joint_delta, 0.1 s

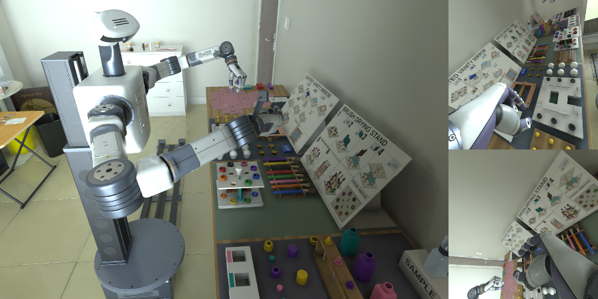R joints 89 75 -81 108 -36 28 -121, 560 -195 347, 1 100 8, 92 2 -40, 33, tips 15 22 125, 23 70 125, 6 71 125, -9 40 66, -21 39 59. L joints 78 73 -62 82 115 -82 -34, 526 407 200, -15 -14 -98, -67 74 0, 8, tips 15 -30 125, 16 -63 125, 6 -44 75, -10 -40 66, -22 -39 59. Torso joints 580. Base. Camera 370 -1020 680, 6 86 -51, 100 -7 -1

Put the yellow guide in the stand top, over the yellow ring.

R457494514437629379641501t500500500m500500500r500500500l500500500 L500500500500500500500501t500500500i500499501m500500500r500500500l501500499
